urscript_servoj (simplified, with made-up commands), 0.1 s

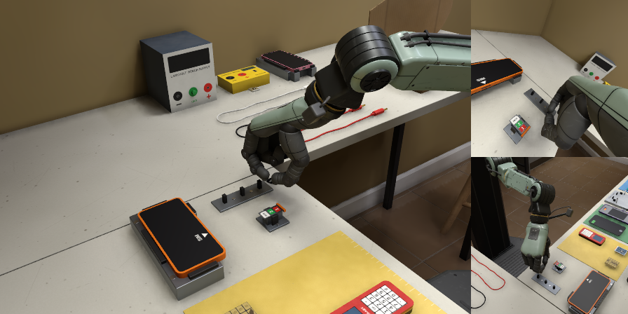R joints 13 6 95 -28 -74 62, 582 -192 35, 14 4 -99, 34 -94 1, 0, tips 22 42 129, 24 67 131, 8 52 86, -14 49 77. Torso joints 738. Camera 893 336 461, -36 -77 -52, -89 46 -6
servoj([0.2207, 0.0974, 1.6596, -0.4898, -1.2901, 1.0771])
rq_move(255)
set_thumb([0.022, 0.042, 0.129])
set_index([0.024, 0.067, 0.131])
set_middle([0.008, 0.052, 0.086])
set_ring([-0.014, 0.049, 0.077])
set_torso([0.738])

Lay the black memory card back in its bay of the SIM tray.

servoj([0.2508, 0.0809, 1.6759, -0.4095, -1.2068, 0.9132])
set_thumb([0.022, 0.044, 0.128])
set_index([0.025, 0.066, 0.130])
set_middle([0.008, 0.052, 0.087])
set_ring([-0.014, 0.049, 0.076])
